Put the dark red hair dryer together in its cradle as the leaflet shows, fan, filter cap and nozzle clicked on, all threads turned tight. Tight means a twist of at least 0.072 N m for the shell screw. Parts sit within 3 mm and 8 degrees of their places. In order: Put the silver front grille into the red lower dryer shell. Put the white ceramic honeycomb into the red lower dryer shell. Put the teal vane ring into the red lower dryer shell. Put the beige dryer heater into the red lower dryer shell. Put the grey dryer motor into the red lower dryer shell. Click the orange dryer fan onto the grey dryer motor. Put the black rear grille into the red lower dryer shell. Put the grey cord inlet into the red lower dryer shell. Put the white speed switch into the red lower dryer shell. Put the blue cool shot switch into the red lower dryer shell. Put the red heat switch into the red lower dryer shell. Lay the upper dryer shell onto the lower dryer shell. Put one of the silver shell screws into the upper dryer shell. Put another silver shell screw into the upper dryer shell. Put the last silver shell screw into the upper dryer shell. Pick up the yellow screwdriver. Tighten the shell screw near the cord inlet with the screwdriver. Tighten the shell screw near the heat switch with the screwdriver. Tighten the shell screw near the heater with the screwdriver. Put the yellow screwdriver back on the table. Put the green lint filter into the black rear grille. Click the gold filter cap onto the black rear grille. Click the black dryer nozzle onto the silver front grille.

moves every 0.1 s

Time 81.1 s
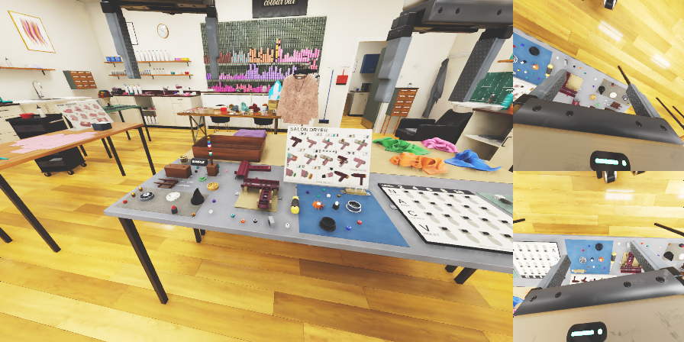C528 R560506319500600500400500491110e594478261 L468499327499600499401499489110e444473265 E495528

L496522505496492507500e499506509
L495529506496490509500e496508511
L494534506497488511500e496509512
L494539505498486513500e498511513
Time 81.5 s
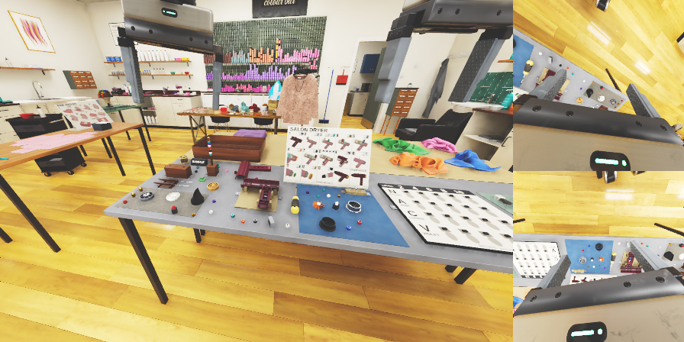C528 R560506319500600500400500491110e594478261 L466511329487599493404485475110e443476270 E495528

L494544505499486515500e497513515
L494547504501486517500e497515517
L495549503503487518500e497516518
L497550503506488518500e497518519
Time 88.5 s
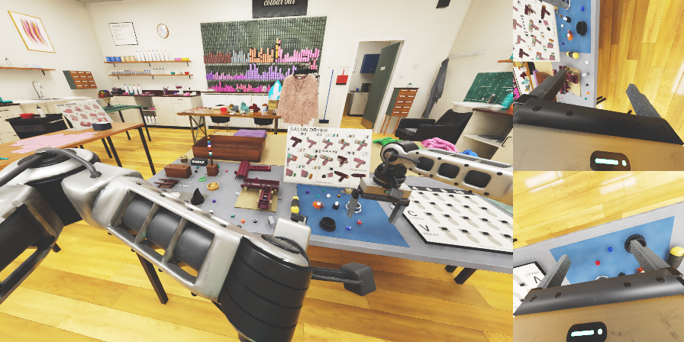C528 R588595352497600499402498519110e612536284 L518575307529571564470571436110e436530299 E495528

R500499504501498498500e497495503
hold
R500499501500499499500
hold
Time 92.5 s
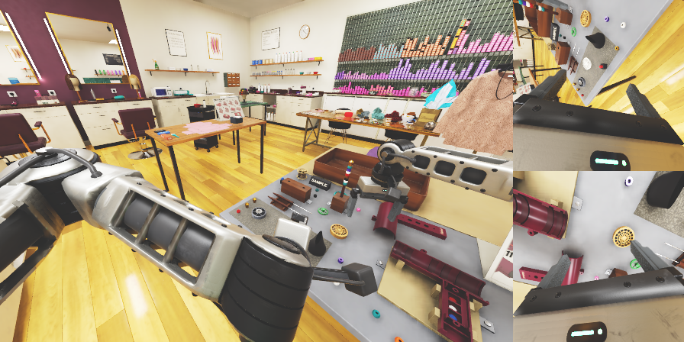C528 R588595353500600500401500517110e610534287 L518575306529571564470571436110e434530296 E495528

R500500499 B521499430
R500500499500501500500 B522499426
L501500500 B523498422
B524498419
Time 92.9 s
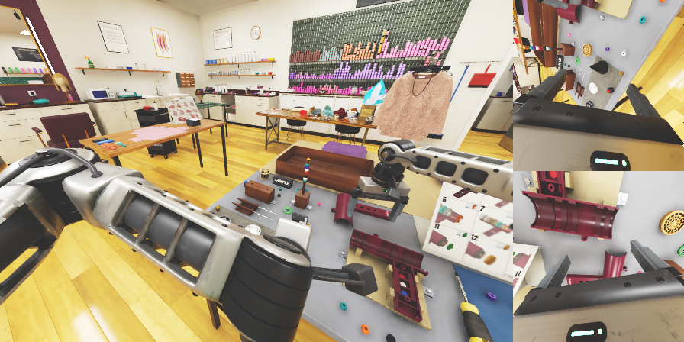C528 R588595353500600500402500518110e610534287 L519575306529571564470571436110e434530296 E495528

B525498417
R501500500 B525498416
B525498416
B525498415
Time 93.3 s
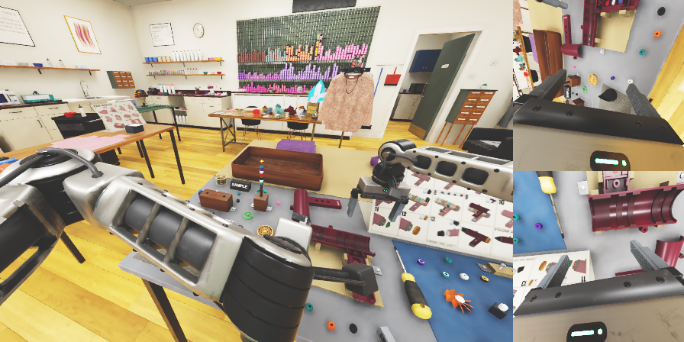C528 R588595353500600500402500518110e609534287 L519575306529571564470570436110e434530296 E495528

B525498416
B525498417
B524498420
B523499423
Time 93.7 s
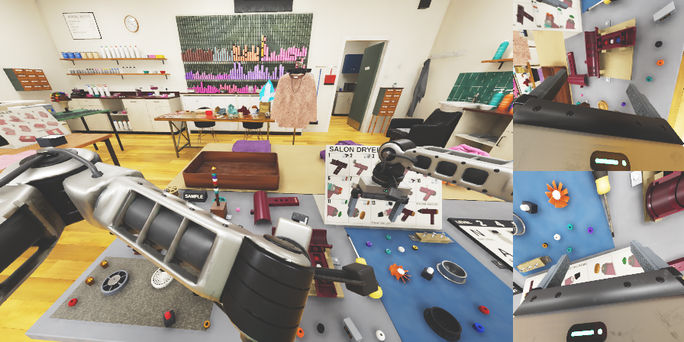C528 R588595353500600500402500518110e610534286 L519575306529571564470570436110e434530296 E495528

B522499427
R499500500 B520499431
B519498436
B518499441
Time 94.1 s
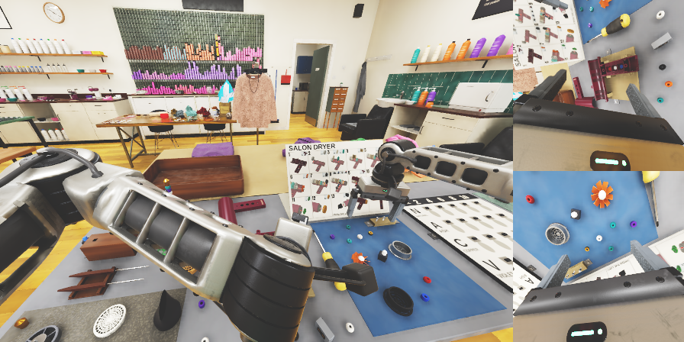C528 R588595353500600500402500518110e610534286 L519575306529571564470570436110e434530297 E495528

B516499447
L499500500 B513500454
B511500461
R499500500 B510500468
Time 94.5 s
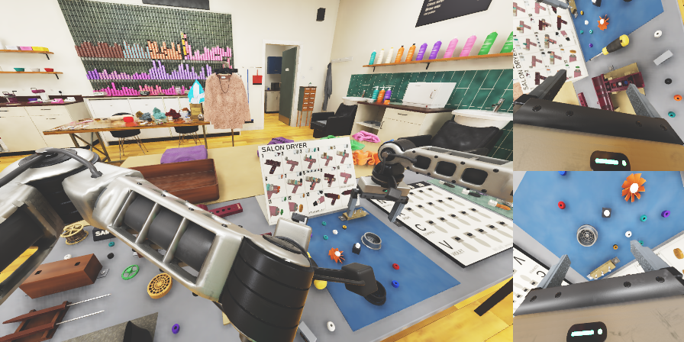C528 R588595353500600500402500518110e611534285 L518575306529571564470571436110e435530298 E495528

R499500501500499500500 B508499475
R499500501 B505500483
L499500500 B502500491
R499499500
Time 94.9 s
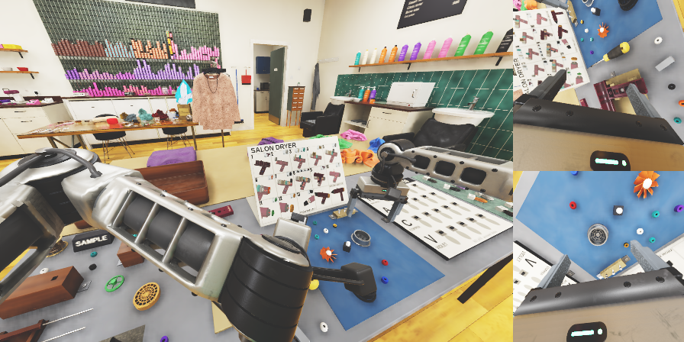C528 R588595353500600500401500517110e611534285 L518575307529571564470571436110e436530299 E495528

hold
hold
R500500500
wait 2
E503508
E510531
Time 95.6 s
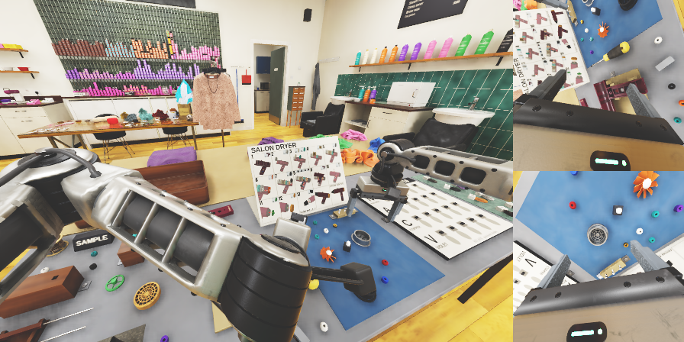C528 R588595353500600500401500517110e611534285 L518575307530571564470571436110e436530299 E495528

E519557
E524573
E522566
hold
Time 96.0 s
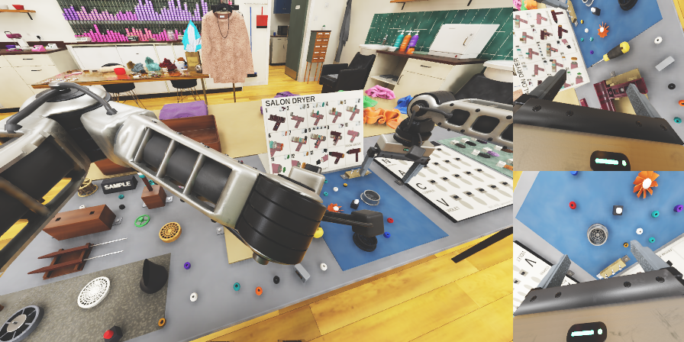C543 R598589348500600500403500525110e615529278 L525570307535571561465571438110e442525307 E500543

hold
hold
hold
hold
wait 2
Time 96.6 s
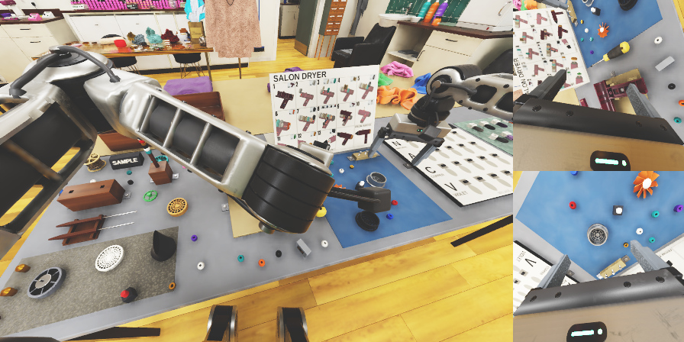C547 R601588346500600500404500527110e617527276 L527568307536571561463571439110e444524309 E501547

R500503498500503500465
R500507496500507500500
R500512494500513500500
R500515493500517500500
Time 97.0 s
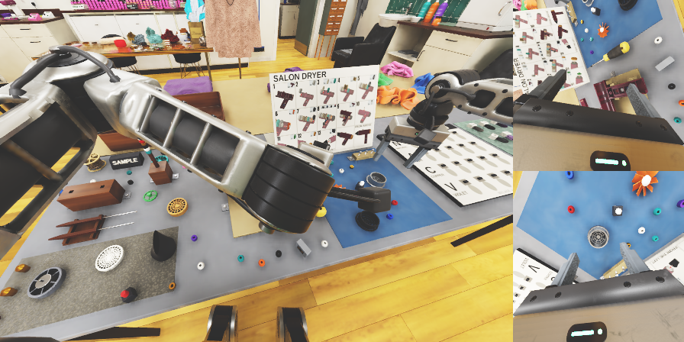C547 R601591345500600500407500537075e617528275 L527568307536571561463571439110e444524309 E501547

R501514493500515500500
R500510495500510500500
R500504497500505500500
R500501499
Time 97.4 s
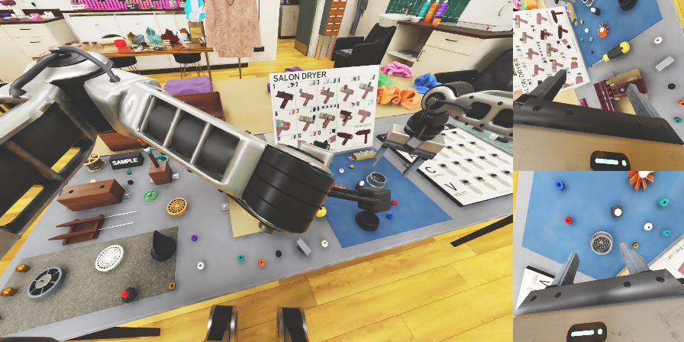C547 R601595342500600500414500552075e618530273 L527568307536571561463571439110e444524309 E501547

hold
hold
R500507502
R500514504
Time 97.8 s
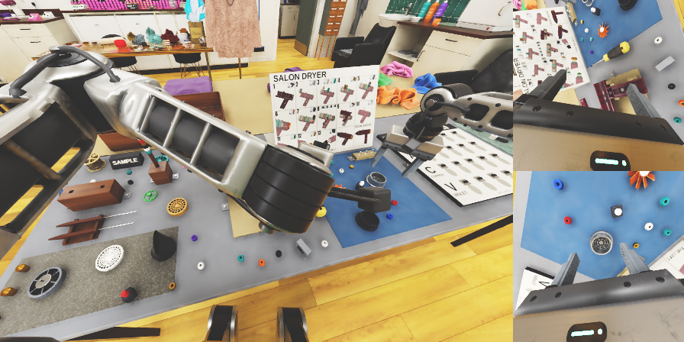C547 R601597343500600500414500552075e618530273 L527568307536571561463571439110e444524309 E501547

R501525506
R501532508
R501530505
R500522502
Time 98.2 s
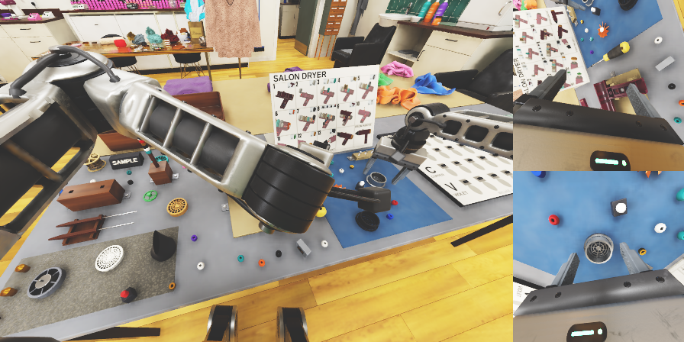C547 R601609345500600500414500552075e616535277 L527568307536571561463570439110e444524309 E501547

R500514500
R500508500
hold
hold
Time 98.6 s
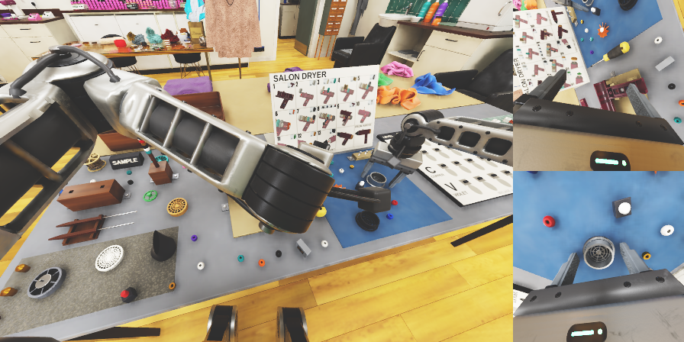C547 R601612345500600500414500552075e615536277 L527568307536571561463571439110e444524309 E501547

R500500500500500500468
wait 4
R500500500500500500492
hold
hold
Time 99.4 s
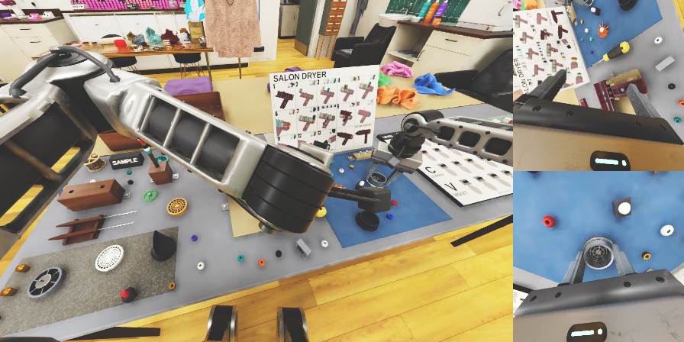C547 R601612345500600500414500552048e615536277 L527568307536571561463571439110e444524309 E501547

R500489500 L500499500500500500460
R497478499499500501500 L500498500500500500460
R484472494496500503500 L500498500500500500460
R469474487492500505500 L500499500500500500466
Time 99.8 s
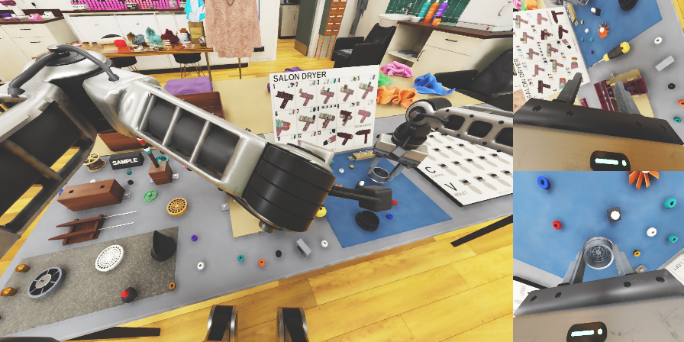C547 R597603343497600496414500552048e616534277 L527568307536571560463570439044e444523309 E501547

R456477481488500507500
R448480478485500509500e491493512
R445482477484500509500e488494515
R445481476484500509500
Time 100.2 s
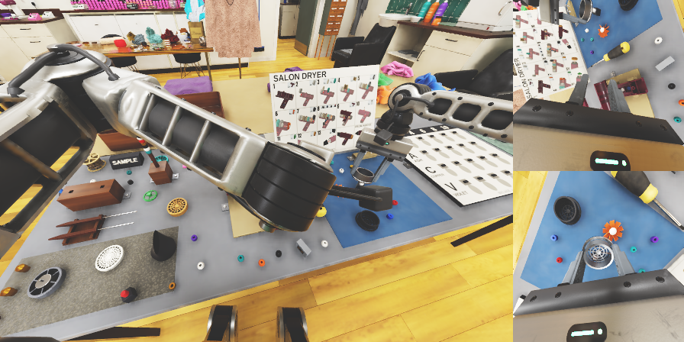C547 R575594334486596476414501552048e612531281 L527568307536571560463570439036e444523309 E501547

R444481476485500510500
R445481476485500510500
R445481477485500510500
R445481477485500510500
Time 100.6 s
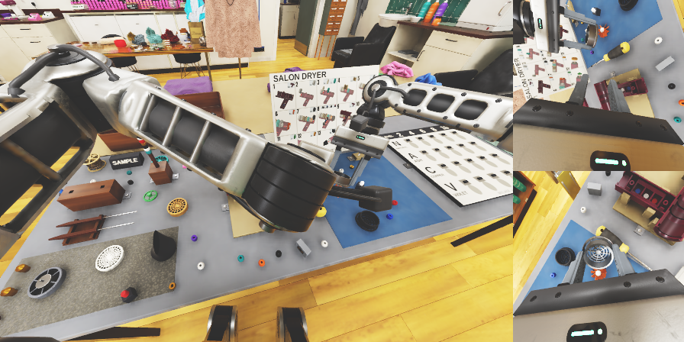C547 R552586324473585455414500552048e607532287 L527568307536571560463570439036e444523309 E501547

R446481478485500509500e481502517
R450481479486500509500e482502515
R462485484489500507500e485503512
R476490489493500505500
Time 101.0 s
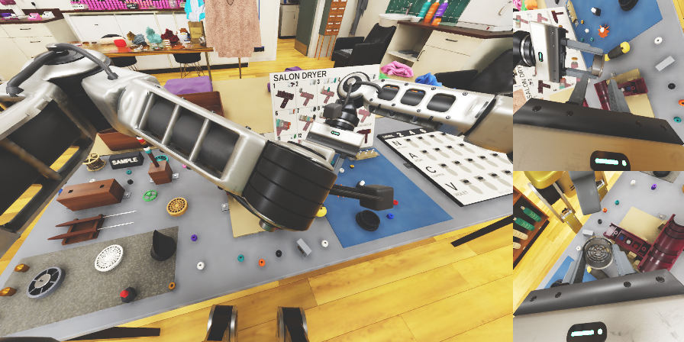C547 R533578316465572441414500551048e599532293 L527567307536571560463570439036e444523309 E501547

R488496495
R496498499499500501500
hold
hold
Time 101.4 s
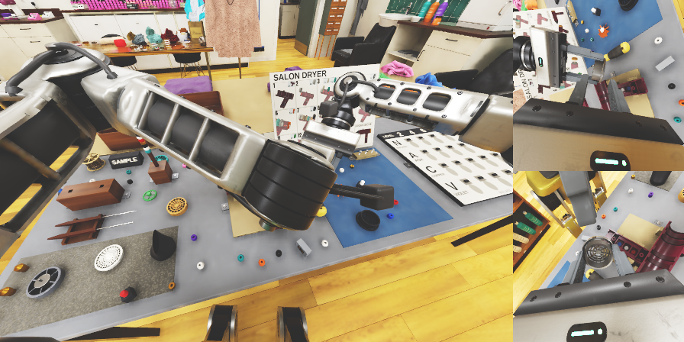C547 R531577315464571439414500551048e598533294 L527567307536571560463570439036e444523309 E501547

L503506506
L505512511501500500500
L507515513
L507513511
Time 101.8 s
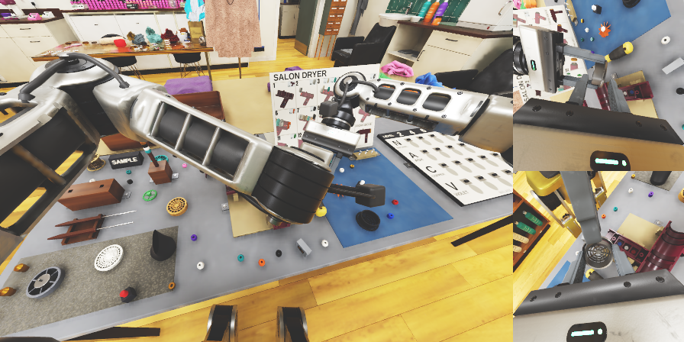C547 R531578315464571439414500551048e598533294 L529572312536570561463571440036e444525309 E501547

L505509507
L503506505
hold
hold
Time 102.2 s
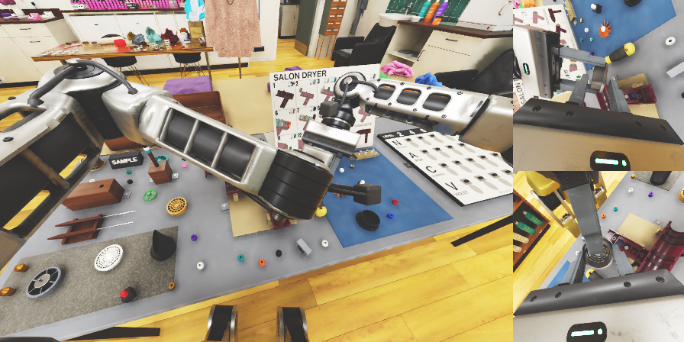C547 R531578315464571439414500551048e598533294 L530574313536570561463571440036e445527309 E501547

hold
L500500500500500500479
hold
hold
R500500500
hold
L500500500500500500492
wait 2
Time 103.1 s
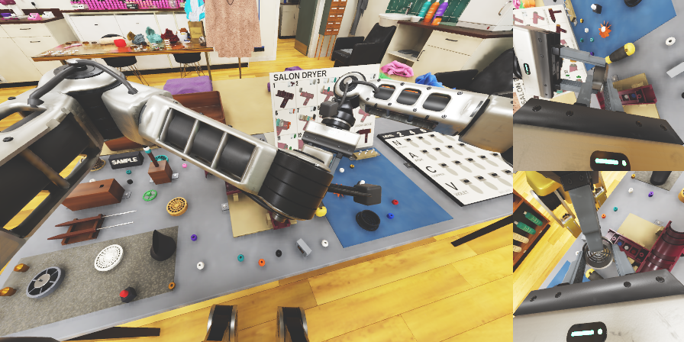C547 R531578315464571439414500551048e598533294 L530574313536570561463571440021e445527309 E501547

R500500500500500500527
hold
hold
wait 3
R501498502
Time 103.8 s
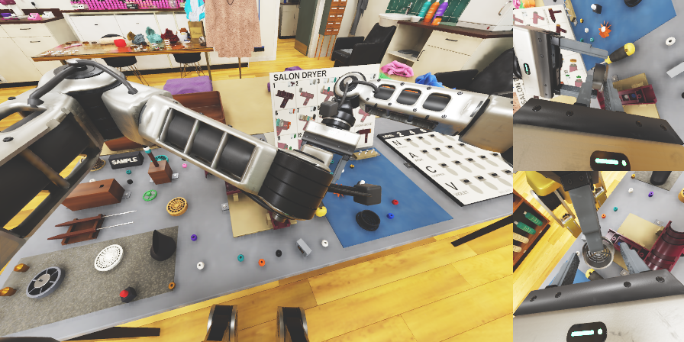C547 R531578315464571439414500551075e598533294 L530574313536570561463571440021e445527309 E501547

R503494505
R506488510 L496501501498498499500
R509482515 L489502502495494497500
R509482516 L477504505490488493500
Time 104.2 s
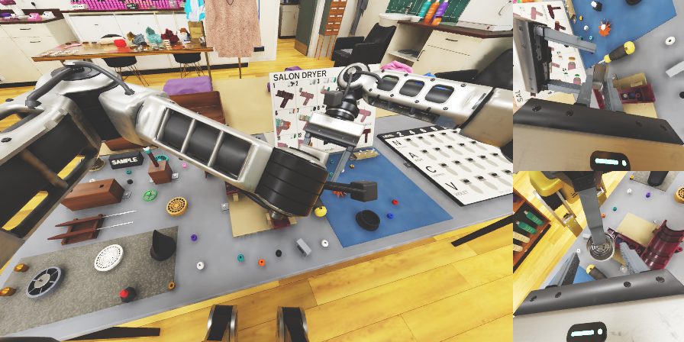C547 R534573319464571440414500551075e597531295 L528574314535572560467570436021e442528309 E501547

R507486512 L465506507484482490500
R504491507 L458507509481477488500
L455508510481475489500
L455508510481474490500e455509487
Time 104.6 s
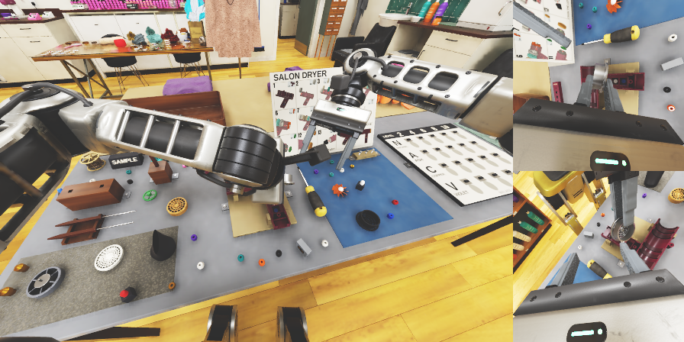C547 R536569323464571440414500551075e596529296 L511577317530581551501553415021e425534306 E501547

L454508510481473490500e457509483
L455507510482472491500e462507482
L456508509483471493500
R497501499502501499500 L461508509484471494500
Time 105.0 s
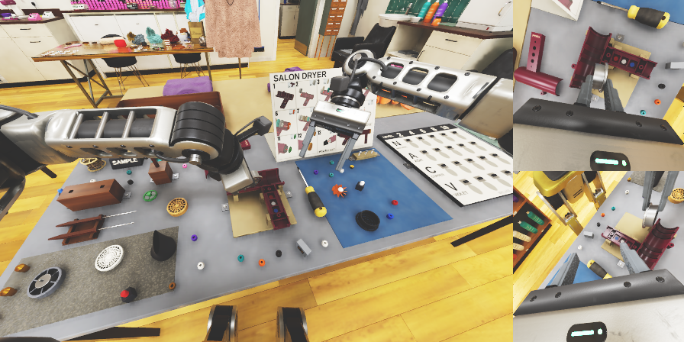C547 R536569322464571440414500551075e596529296 L492581321523589539543527414021e408538299 E501547

R491501497506504498500 L467507510484470495500
R480501494513508496500 L476507509484470495500
R469502491520512494500 L484507509485470496500
R463502490524515494500 L489507509486469498500
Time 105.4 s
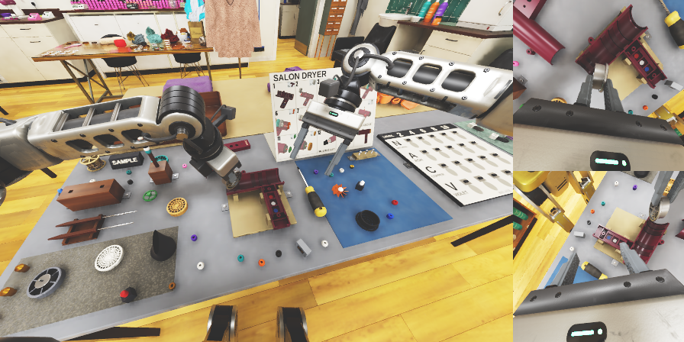C547 R528570320463582457420495560075e600526293 L481584325516595526578504438021e402540295 E501547

R460501489526517495500 L492506508487469499500
R460500489527518496460 L493506508488468500500
R459499489527518498460e492477503 L493506508488468501500
R459498489526518500460e481474509 L493507509489468502500
